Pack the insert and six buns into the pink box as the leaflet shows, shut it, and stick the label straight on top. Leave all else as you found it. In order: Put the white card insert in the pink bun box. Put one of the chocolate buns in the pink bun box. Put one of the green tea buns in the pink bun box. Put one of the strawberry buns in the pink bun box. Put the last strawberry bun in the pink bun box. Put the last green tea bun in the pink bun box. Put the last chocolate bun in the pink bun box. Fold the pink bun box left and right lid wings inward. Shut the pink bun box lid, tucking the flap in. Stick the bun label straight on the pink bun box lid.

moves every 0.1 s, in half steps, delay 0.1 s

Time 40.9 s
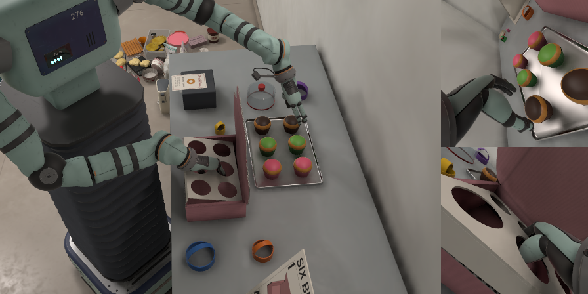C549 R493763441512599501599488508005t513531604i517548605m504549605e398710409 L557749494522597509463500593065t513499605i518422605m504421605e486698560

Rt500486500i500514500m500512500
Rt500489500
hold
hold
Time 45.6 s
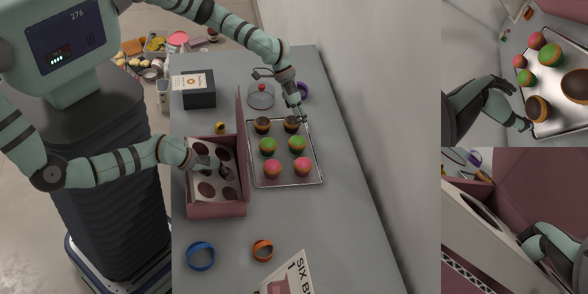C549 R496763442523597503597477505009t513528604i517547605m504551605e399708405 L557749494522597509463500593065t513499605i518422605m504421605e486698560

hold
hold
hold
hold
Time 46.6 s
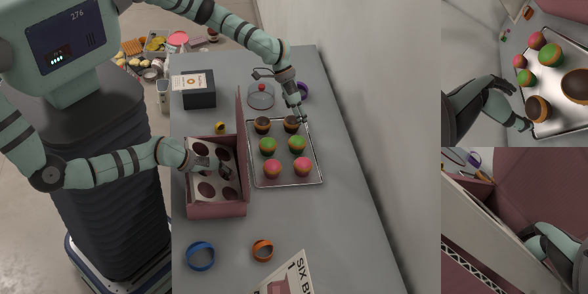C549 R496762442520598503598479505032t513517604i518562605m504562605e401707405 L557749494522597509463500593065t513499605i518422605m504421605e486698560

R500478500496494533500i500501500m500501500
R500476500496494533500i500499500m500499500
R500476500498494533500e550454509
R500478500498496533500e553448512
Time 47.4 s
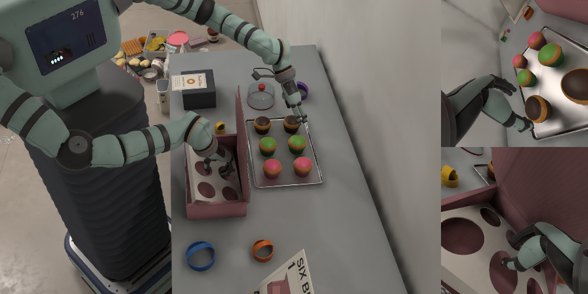C549 R496755442476597497596524513030t513518604i517561605m503561605e421689406 L557749494522597509463500593065t513499605i518422605m504421605e486698560

R496496499t500502500i500498500m500498500
Rt500505500i500496500m500495500
Ri500496500
Rt500504500i500496500m500495500
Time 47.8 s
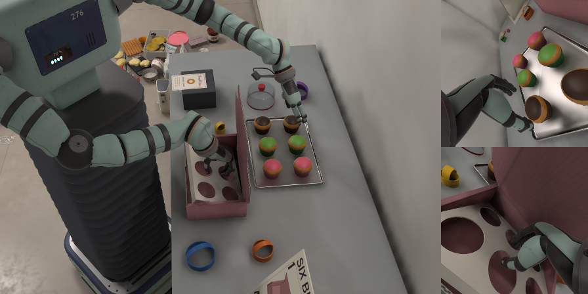C549 R496755442476597497596524513025t513521604i517558605m503558605e420689406 L557749493522597509463500593065t513499605i518422605m504421605e486698560

Rt500504500i500496500m500495500
Rt500504500i500496500m500495500
Rt500504500i500496500m500498500
Rt500499500i500496500m500501500
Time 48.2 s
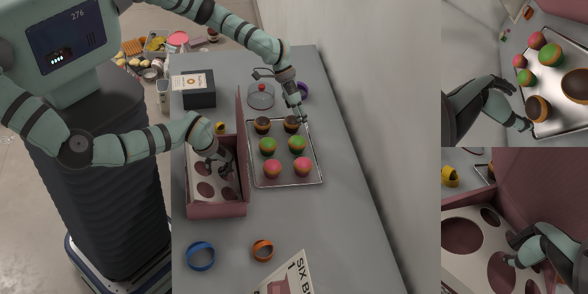C549 R496755442476597497596524513018t513524605i517554605m503554605e420689406 L557749494522597509463500593065t513499605i518422605m504421605e486698560

Rt500498500i500496500
hold
Rt500503500i500500499m500498500
Ri500501500
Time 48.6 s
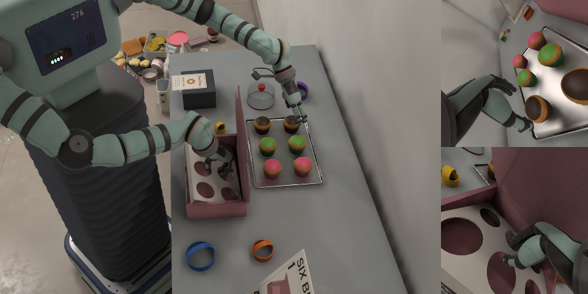C549 R496755442476597497596524513017t513523605i517551605m503555605e420689406 L557749494522597509463500593065t513499605i518422605m504421605e486698560

hold
hold
Rt500502499
hold
hold
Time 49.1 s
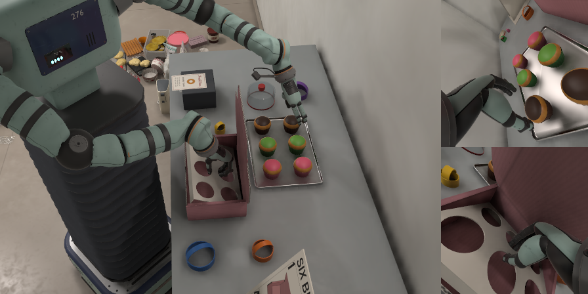C549 R496755442476597497596524513016t513525605i517552605m503554606e420689406 L557749494522597509463500593065t513499605i518422605m504421605e486698560

R496490500500502500500
R495484502e506486491
R498486506501508498500m500498499e509482493
R502490505501512496500e509486499
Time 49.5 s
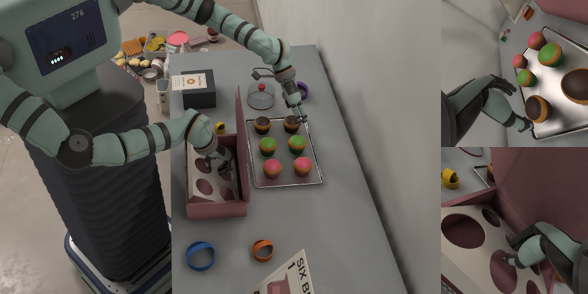C549 R496753443476597498597524510015t513525604i517552605m503553606e421687405 L557749493522597509463500593065t513499605i518422605m504421605e486698560

R502494505501508498500t499501500
hold
hold
R496496499
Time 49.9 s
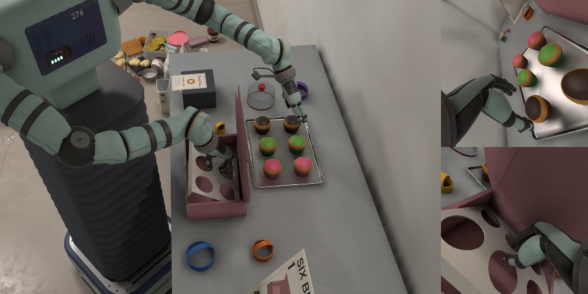C549 R496753443477597499597523506015t513525605i517552605m503553605e422686405 L557749494522597509463500593065t513499605i518422605m504421605e486698560

R496496499501500498500
R496496499502498494500
R496496499503494488500
R496498499503492486500
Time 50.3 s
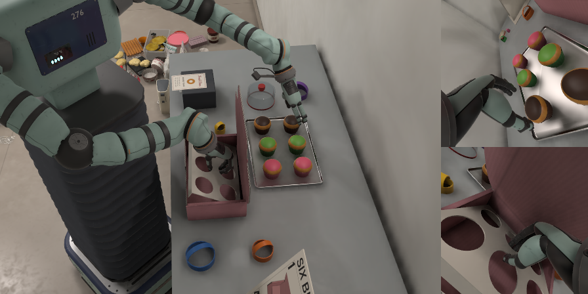C549 R496753443481598500598519509015t513525605i517552605m503553605e420687403 L557749494522597509463500593065t513499605i518422605m504421605e486698560

R496498499503492486500
R496496500
hold
hold
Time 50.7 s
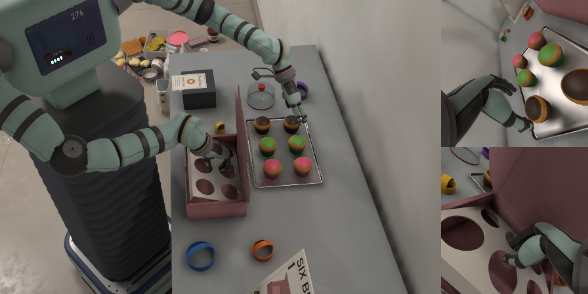C549 R496753443487599500598513512015t513525605i517552605m503553605e418688401 L557749494522597509463500593065t513499605i518422605m504421605e486698560

Rt500502500
R498498499503500499500
R498502499503502497500
R498506499504502495500m500499500
R496512500503502488500
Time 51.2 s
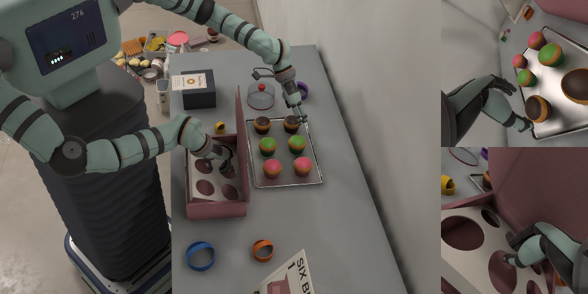C549 R497754443489599503599511512015t513525605i517552605m503553605e417689401 L557749494522597509463500593065t513499605i518422605m504421605e486698560

R494518500502500479500
R491520501503500471500
R489520500502500467500
R489522500502500467500
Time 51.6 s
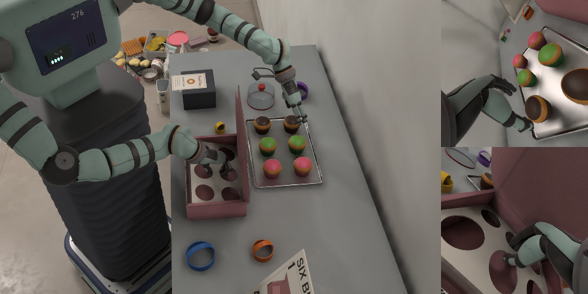C549 R496759443509600505599491511015t513525605i517552606m503553606e409697399 L557749494522597509463500593065t513499605i518422605m504421605e486698560

R492522499502500467500
R496516500501500470500
R497512501500500478500t500501500
Rm500499500
